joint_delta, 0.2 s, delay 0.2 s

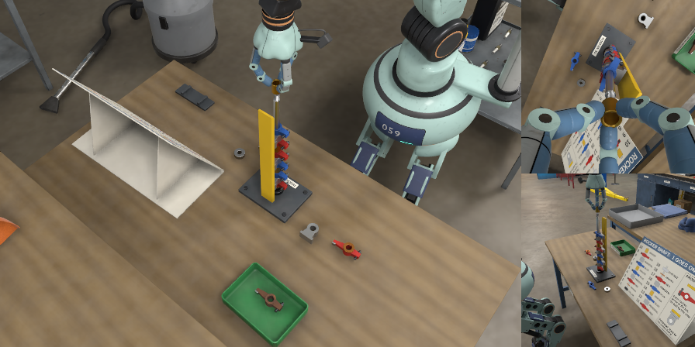R joints 29 3 89 5 79 -23, 382 -197 404, 0 0 -100, 99 -13 0, 15, tips 0 -13 146, 15 9 146, -15 9 146. Torso joints 205. Base. Camera 1076 217 1171, -49 -33 -80, -53 85 -2

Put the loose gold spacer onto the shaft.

R497503533500464504485t500506497i489495494m511495495 B500500500
